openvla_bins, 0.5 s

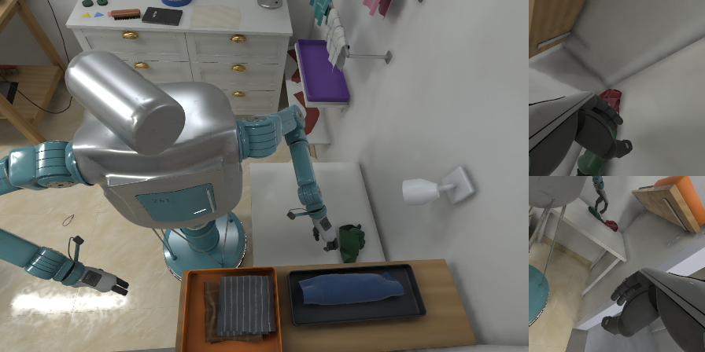R -469 349 876, 1 53 85, 95 27 -18, 32, tips 15 23 124, 21 70 126, 4 71 125. L 217 251 1029, 3 61 79, -64 -59 49, 31, tips 15 -24 124, 21 -70 125, 4 -70 125. Base. Camera 1079, 8 -51 -86

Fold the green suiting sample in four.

128 128 128 128 128 128 86 128 128 128 128 128 128 128 128 128 186 90 149 131 140 155 90 128 129 128 128 128 128 128 127 128 128 128 128
